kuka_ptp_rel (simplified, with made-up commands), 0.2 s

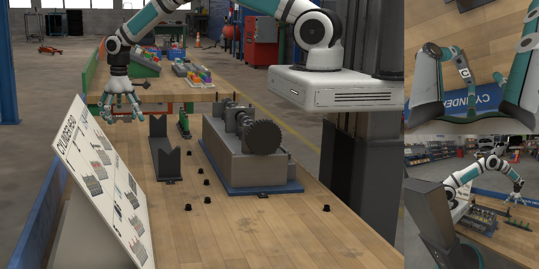R joints 36 60 67 0 53 -56, 607 -396 79, 0 0 -100, 94 33 0, 89, tips 0 -48 147, 113 -36 129, 34 47 147, -30 42 147, -113 -37 129. Torso joints 733. Base. Camera 602 1272 466, -16 -95 -26, -99 17 1

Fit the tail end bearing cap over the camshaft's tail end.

PTP_REL {A1 0.79, A2 -7.69, A3 8.93, A4 -0.07, A5 -1.32, A6 16.93}
GRIP(73.9)
